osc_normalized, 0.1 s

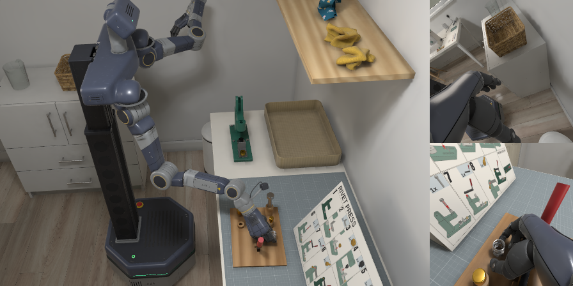R 587 -518 29, 52 7 -85, 14 -99 0, 22, tips 15 21 124, 15 72 125, 6 43 74, -10 40 66, -21 39 60. L 254 696 287, 5 13 -99, 98 17 7, 96, tips 15 12 123, 21 -106 124, 4 -106 125, -13 -107 122, -28 -104 102. Base. Camera 360 -1492 1359, 2 76 -65, 100 -5 -3

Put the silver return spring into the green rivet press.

[0.000, 0.000, 0.000, 0.000, 0.000, 0.000, 0.69, 0.000, 0.006, 0.000, 0.000, -0.006, 0.000, 0.000, 0.000, 0.000, 0.000, 0.000, 0.000, 0.000, 0.000, 0.000, 0.000, 0.000, 0.000, 0.000, 0.000, 0.000, -1.00, 0.000, 0.000, 0.000, 0.000, 0.000, 0.000, 0.000, 0.000, 0.000, 0.000, 0.000, 0.000, 0.000, 0.000, 0.000, 0.000, 0.000, 0.000]
